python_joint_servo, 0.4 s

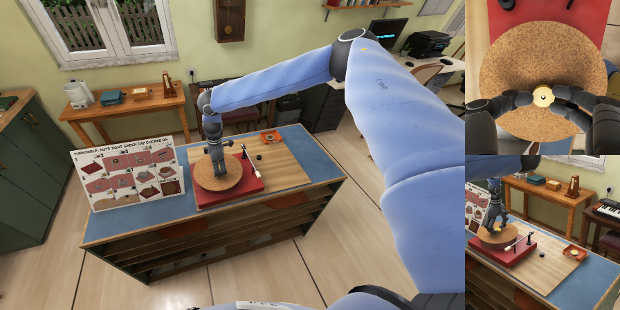R joints 96 18 -115 100 -67 1 -21, 727 -8 978, 0 -1 -100, -98 -20 0, 28, tips 0 -26 158, 15 25 160, -15 23 160. Torso joints 863. Base. Head -7 46. Camera 139 -14 1680, 69 -8 -72, -12 -99 0
arm.servo_j([1.677, 0.320, -2.010, 1.744, -1.162, 0.024, -0.369])
arm.gripper.move(0.028)
arm.move_thumb(0.000, -0.026, 0.158)
arm.move_index(0.015, 0.025, 0.160)
arm.move_middle(-0.015, 0.023, 0.160)
torso.move(0.863)
base.move(0.000, 0.000, 0.000)
head.move(-0.118, 0.799)

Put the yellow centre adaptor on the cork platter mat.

arm.servo_j([1.670, 0.318, -2.013, 1.739, -1.158, 0.019, -0.371])
arm.gripper.move(0.012)
arm.move_thumb(0.000, -0.023, 0.157)
arm.move_index(0.015, 0.022, 0.159)
arm.move_middle(-0.015, 0.022, 0.159)
